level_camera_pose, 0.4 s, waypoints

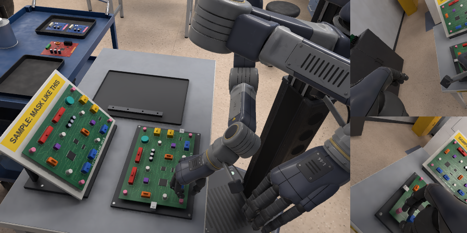R 61 685 389, 0 100 0, -100 0 -7, 16, tips 15 31 125, 24 62 126, 7 62 125, -10 40 66, -22 39 60. L 201 443 237, 0 100 0, 94 0 33, 96, tips 15 12 123, 21 -106 124, 4 -106 125, -13 -107 122, -28 -104 102. Base. Camera 751, 3 70 71, 100 -4 0
R515671347500600500400500493016t500500500i500500500m500500500r500500500l500500500 L550611309500600500594500533096t500500500i500500500m500500500r500500500l500500500 B500500500

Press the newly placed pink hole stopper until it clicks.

R515670347500600500400500494019t500497500i500503500m500503500
